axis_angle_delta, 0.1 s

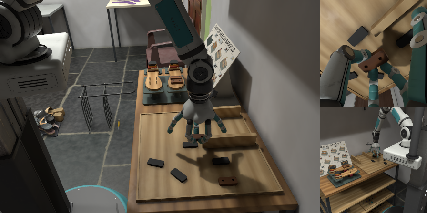R 542 -187 896, 0 0 -100, -29 -96 0, 25, tips 0 -21 146, 94 -30 143, 12 17 146, -12 16 146, -90 -29 145. Base. Camera 297 -762 1442, 17 81 -56, 97 -24 -4

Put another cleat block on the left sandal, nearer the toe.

position: -1.0 6.0 1.3; rotation: -0.01 0.06 1.00 1.0; gripper: 1.1; thumb: 0.0 0.7 -0.3; index: 0.0 0.0 0.0; middle: -0.1 -0.4 -0.2; ring: 0.1 -0.6 -0.3; little: 0.0 0.0 0.0
base: 0.0 0.0 0.0
